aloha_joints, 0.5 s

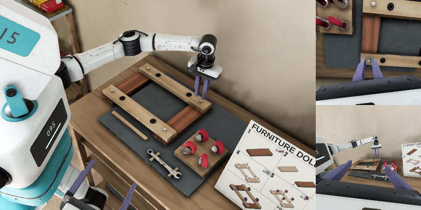R joints 11 57 -8 133 -55 47 -33, 353 -68 255, 15 99 -7, 94 -16 -29, 128. L joints 93 51 -84 54 -93 98 -107, 557 474 116, 0 -1 -100, -94 34 0, 22. Torso joints 296. Base. Camera 585 -517 1076, -15 67 -73, 98 22 1
[1.627, 0.892, -1.471, 0.942, -1.621, 1.710, -1.866, 0.17, 0.190, 0.989, -0.142, 2.318, -0.962, 0.815, -0.574, 1.00, 0.296, 0.000, 0.000, 0.000]

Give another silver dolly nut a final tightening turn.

[1.623, 0.859, -1.474, 0.823, -1.641, 1.695, -1.713, 0.17, 0.190, 0.989, -0.142, 2.317, -0.961, 0.816, -0.575, 1.00, 0.296, 0.000, 0.000, 0.000]
